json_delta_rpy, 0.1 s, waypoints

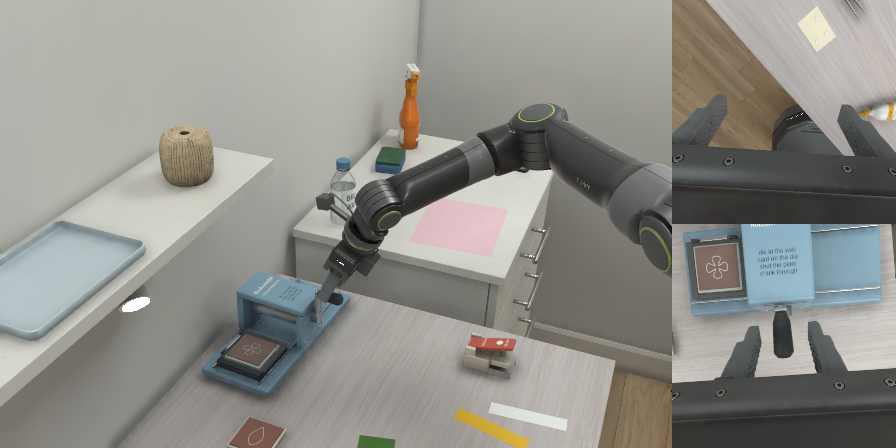R 401 -682 153, 29 -31 -91, -74 -67 -1, 46. L 641 233 136, 0 0 -100, 0 -100 0, 110. Camera 811 398 955, -31 -81 -50, -93 36 0

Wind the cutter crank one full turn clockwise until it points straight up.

{"right": {"position": {"x": 1.1, "y": 0.0, "z": -9.2}, "rotation": {"roll": -0.2, "pitch": 0.0, "yaw": 0.0}}, "left": {"position": {"x": 0.3, "y": 1.0, "z": -0.5}, "rotation": {"roll": -0.1, "pitch": 0.0, "yaw": 0.0}}}
